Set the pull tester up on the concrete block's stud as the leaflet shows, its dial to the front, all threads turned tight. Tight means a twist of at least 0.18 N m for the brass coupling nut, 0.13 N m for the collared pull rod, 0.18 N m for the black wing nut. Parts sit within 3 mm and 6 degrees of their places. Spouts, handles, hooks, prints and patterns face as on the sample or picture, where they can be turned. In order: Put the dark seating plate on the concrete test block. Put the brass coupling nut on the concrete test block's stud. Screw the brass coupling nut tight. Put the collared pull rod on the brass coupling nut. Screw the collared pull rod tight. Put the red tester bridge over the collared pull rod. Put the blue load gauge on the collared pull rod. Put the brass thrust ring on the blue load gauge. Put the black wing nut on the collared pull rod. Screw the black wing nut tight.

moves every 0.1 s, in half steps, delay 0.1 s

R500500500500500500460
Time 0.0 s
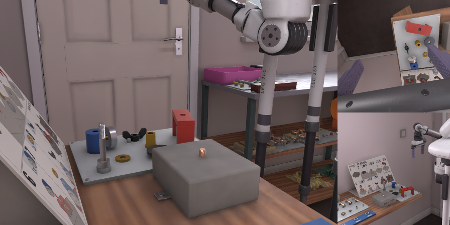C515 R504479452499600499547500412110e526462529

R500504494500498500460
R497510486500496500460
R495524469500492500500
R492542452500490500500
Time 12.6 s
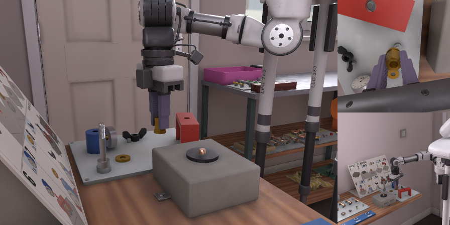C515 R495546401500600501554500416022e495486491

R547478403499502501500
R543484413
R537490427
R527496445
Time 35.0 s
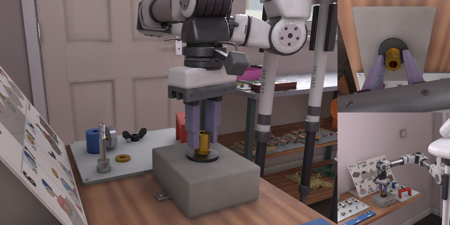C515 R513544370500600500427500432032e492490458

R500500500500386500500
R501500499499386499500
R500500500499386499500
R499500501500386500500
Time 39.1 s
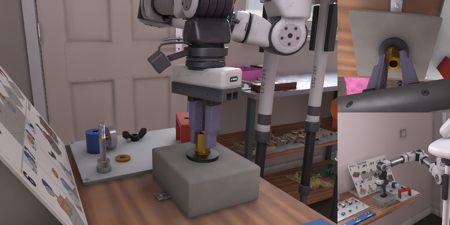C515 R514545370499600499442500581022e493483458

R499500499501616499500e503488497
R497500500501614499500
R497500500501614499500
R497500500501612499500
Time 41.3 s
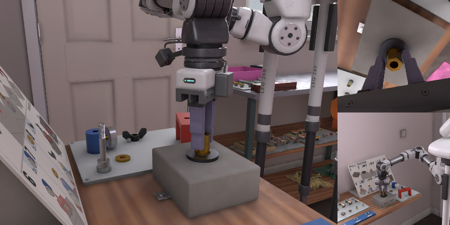C515 R513545370500600500538500593032e494477458

R500500500499386499500
R500500500500386500500e494528497
R501500499500386500500
R501502499499386499500
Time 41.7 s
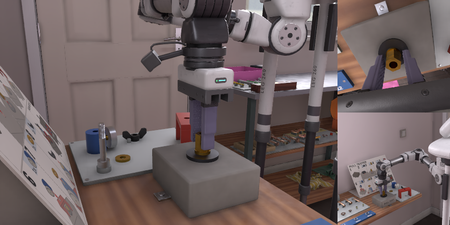C515 R513544370500600500457500590032e493482458

R500500500499386499500
R499500501500386500500
R500500500499386501500
R501500499499386499500
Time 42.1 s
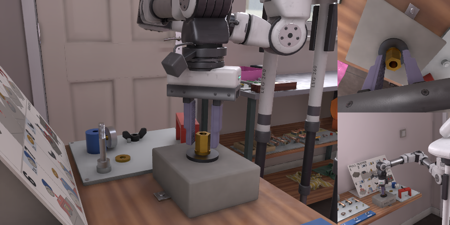C515 R513545370500600500404500529032e492486458

R500500500499386499500
R500500500500386500500
R500500500500384500500
R500500500500384500500
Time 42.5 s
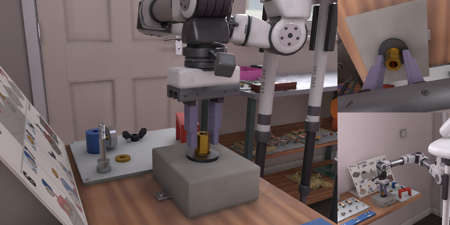C515 R513545370500600500414500449032e492489458

R500500500499386499500
R500500500499386499500
R500500500500386500500
R500500500500386500500
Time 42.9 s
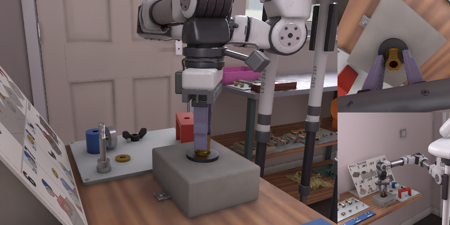C515 R514545370500600500481500402032e491492458

R500500500500386500500e499518499
R500500500500386500500
R501500499500394500500
R500500500500408500500
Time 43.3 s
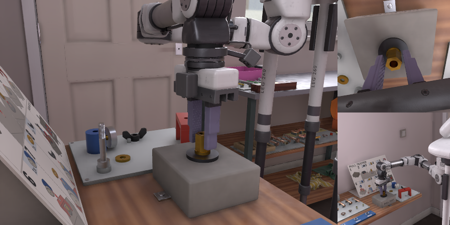C515 R514545370500600500560500420032e491495457

R500500500500440500500
hold
R500500500500494500500
hold
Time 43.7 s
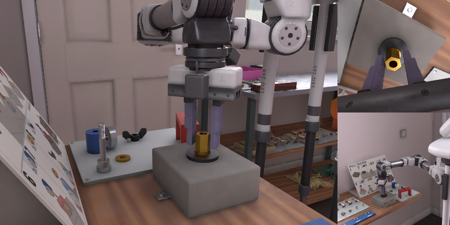C515 R514545370500600500589500455032e491496457

hold
R500500500500502500482
hold
hold
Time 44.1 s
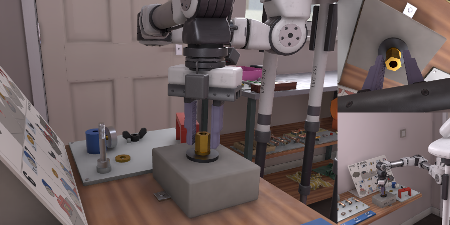C515 R514545370500600500589500455032e491496457

hold
hold
R500500500
R500500500500502500500
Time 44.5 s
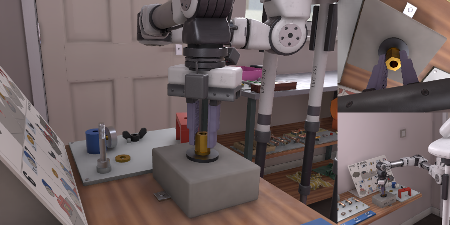C515 R514545370500600500589500455022e491496457

R500500500500532500500
R500500500500572500500
R500500500500600500500
R500500500500610500500
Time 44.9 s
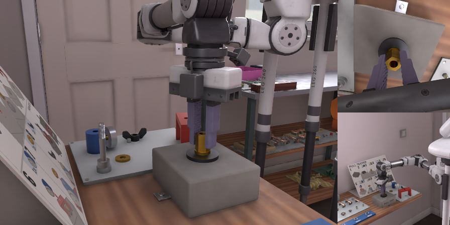C515 R513545370500600500569500427022e491495457

R500500500500612500500e500496503
R500500500500614500500
R500500500500614500500
R500500500500614500500
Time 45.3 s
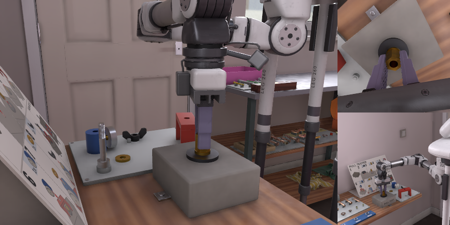C515 R513545370500600500493500400022e491493458

R500500500501614501500
R500500500503614500500
R500500500503614500500e501490496
R500500500503616500500
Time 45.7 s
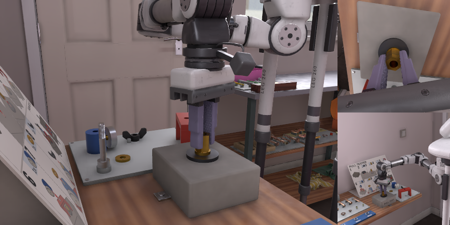C515 R514545370500600499422499438022e492490458

R500500500503616500500
R500500500503614500500
R500500500503614500500
R499500499501614499500
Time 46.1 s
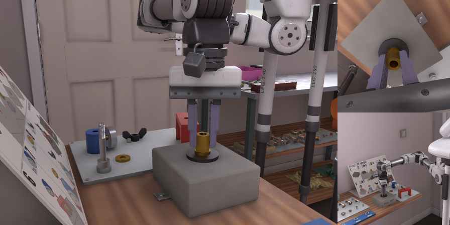C515 R514545370499600499401500516022e492487458

R499500499501614499500e503490494
R499500499501614499500
R499500499501616499500
R500500500501614499500
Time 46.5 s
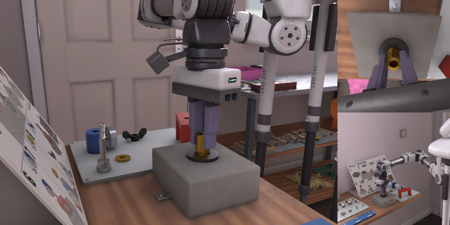C515 R514545370499600499446500584022e492484458

R500500500501610499500
R500500500501604499500
R499500501501588499500
R499500501501570499500e501494499
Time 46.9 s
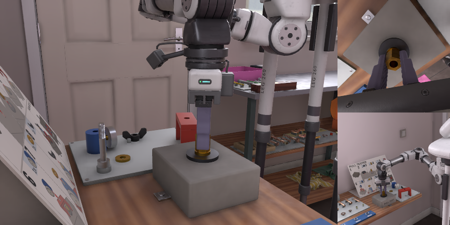C515 R514545369499600499521501598022e493479458

R499500501501552499500
R499500501501540499490
R499500501501528499500
R499500501501520499500
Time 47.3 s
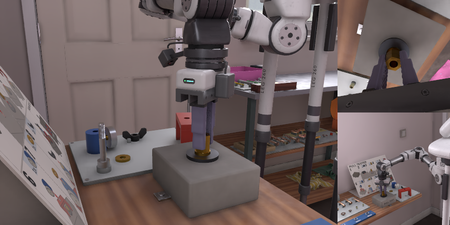C515 R514545369499600500554501584022e494478458

R499500501501512499500
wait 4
R499500501501502499510
hold
hold
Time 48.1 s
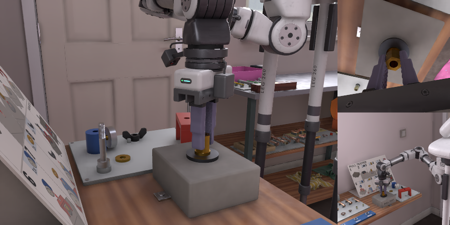C515 R514545369499600500559501581021e494477458

hold
hold
hold
R501496499500496500500
